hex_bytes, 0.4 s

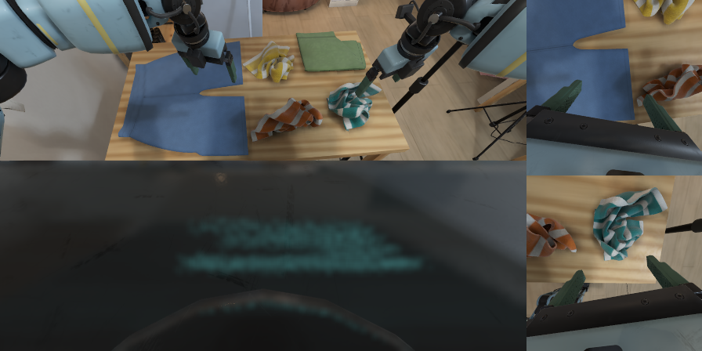R 334 377 431, 5 98 21, 92 -12 36, 110. L -144 371 467, 6 97 25, 97 1 -26, 110. Base. Head 0 69. Camera 851, 0 93 36, 100 0 0

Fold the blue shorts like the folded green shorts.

94283F8107CF842BA9000800800800800800800000800800800800800
